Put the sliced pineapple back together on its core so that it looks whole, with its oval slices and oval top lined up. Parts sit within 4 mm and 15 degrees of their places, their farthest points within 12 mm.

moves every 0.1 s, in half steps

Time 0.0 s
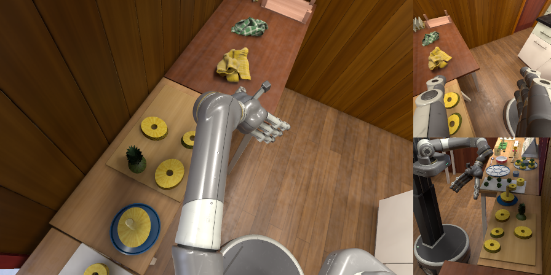C560 R559647359560563550559506420152t500408676i530590678m500590678r470590678e514618227

Rt500501500i500499500m500499500r500499500
R494506497t500505500i500495500m500495500r500495500
R483516492500498500500
R468532487499492499500t500504500i500496500m500496500r500496500
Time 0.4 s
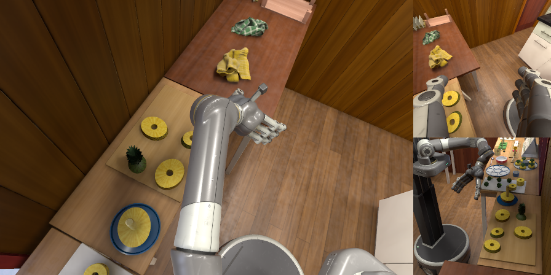C560 R556650358559563550561506421149t500412676i530585678m500585678r470585678e514619226

R454544482500484497500t500505502i500498501m500498501r500498501
R450548478501476496500t500500499i500501500m500501500r500501500
R452548478500468494500t500504501i500498500m500498500r500498500
R455546478498466496500t500508502i500495501m500495501r500495501
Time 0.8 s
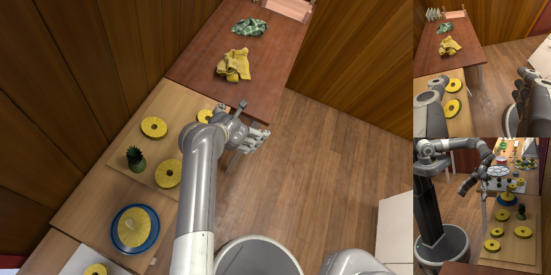C560 R545661354550561561575503434145t500415677i530583679m500583679r470583679e516625215

R455544481498466496500t500510503i500494501m500494501r500494501
R455544481498466493500t500497498i500502499m500502499r500502499
R455546481498466493500
R457544479498466496500
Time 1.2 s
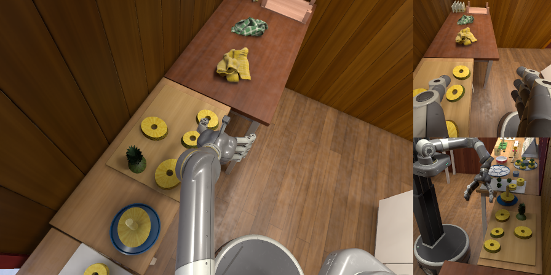C560 R535671350536559572590499456144t500416676i530583678m500583678r470583678e519627203

R457544479498466496500t500496499
R457544482500466494500
R457544482500466494500
R455546481498466496500
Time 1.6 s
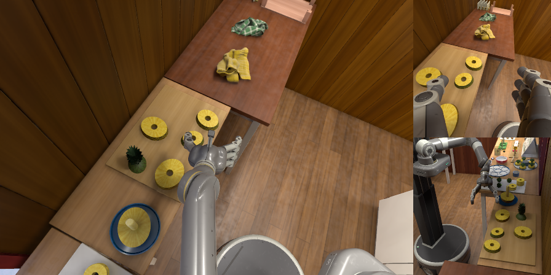C560 R525681346519559579598494481148t500413676i530584678m500584678r470584678e521625195

R457546482498466496500
R461540483498470496500
R468530487498476496500
R474526490497478497500e498438517
